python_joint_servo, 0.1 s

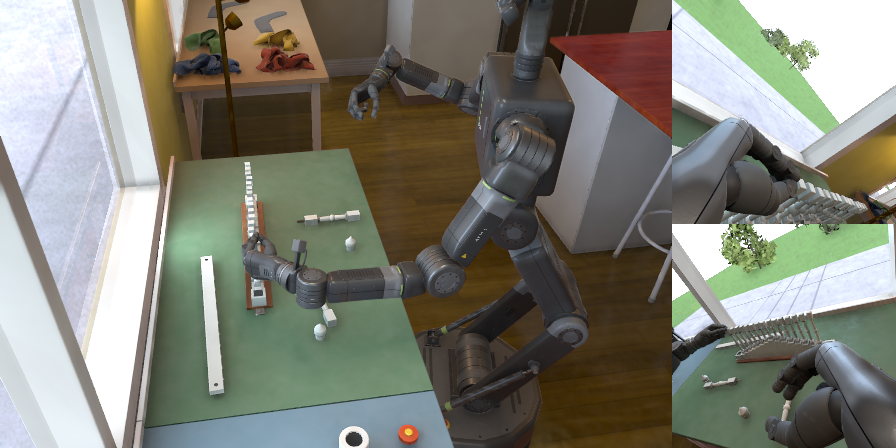R joints 1 52 16 105 111 -75 14, 370 -295 1077, -22 84 -50, 97 25 0, 24, tips 15 27 124, 24 66 125, 6 66 125, -10 40 66, -22 39 59. L joints 25 12 16 68 87 -57 8, 600 241 994, 27 -96 -5, -96 -27 1, 0, tips 15 -42 124, 24 -50 126, 8 -52 126, -10 -41 62, -22 -40 56. Torso joints 376. Base. Camera 287 1373 1893, 9 -80 -59, -99 -10 0
right.servo_j([0.011, 0.900, 0.283, 1.828, 1.929, -1.317, 0.237])
right.gripper.move(0.024)
right.move_thumb(0.015, 0.027, 0.124)
right.move_index(0.024, 0.066, 0.125)
right.move_middle(0.006, 0.066, 0.125)
right.move_ring(-0.010, 0.040, 0.066)
right.move_little(-0.022, 0.039, 0.059)
left.servo_j([0.441, 0.218, 0.282, 1.191, 1.518, -0.997, 0.133])
left.gripper.move(0.000)
left.move_thumb(0.015, -0.042, 0.124)
left.move_index(0.024, -0.050, 0.126)
left.move_middle(0.008, -0.052, 0.126)
left.move_ring(-0.010, -0.041, 0.062)
left.move_little(-0.022, -0.040, 0.056)
torso.move(0.376)
base.move(0.000, 0.000, 0.000)

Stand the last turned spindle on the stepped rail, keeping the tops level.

right.servo_j([0.016, 0.901, 0.278, 1.827, 1.928, -1.317, 0.239])
right.move_thumb(0.016, 0.027, 0.124)
right.move_index(0.024, 0.067, 0.125)
right.move_middle(0.006, 0.067, 0.125)
right.move_little(-0.021, 0.039, 0.058)
left.servo_j([0.435, 0.227, 0.272, 1.208, 1.491, -0.997, 0.171])
left.move_thumb(0.015, -0.045, 0.123)
left.move_index(0.023, -0.048, 0.125)
left.move_middle(0.007, -0.049, 0.124)
left.move_ring(-0.010, -0.041, 0.061)
left.move_little(-0.021, -0.040, 0.055)
